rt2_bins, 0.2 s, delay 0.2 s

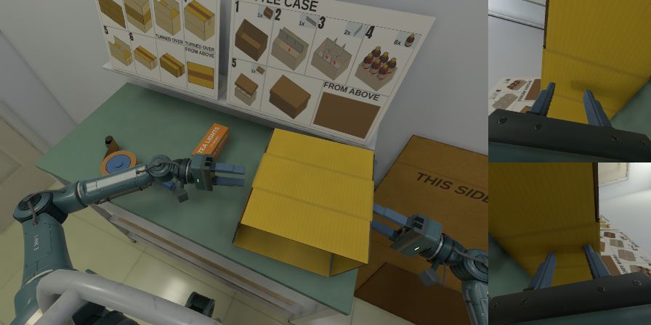R 497 -232 132, 18 98 -3, 1 3 100, 50. L 472 93 127, 31 -95 -4, -1 4 -100, 50. Base. Camera 167 -62 679, 52 24 -82, 41 -91 -1

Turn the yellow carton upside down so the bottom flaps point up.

0 128 128 128 128 128 128 138 128 128 128 128 128 128 138 128 128 128
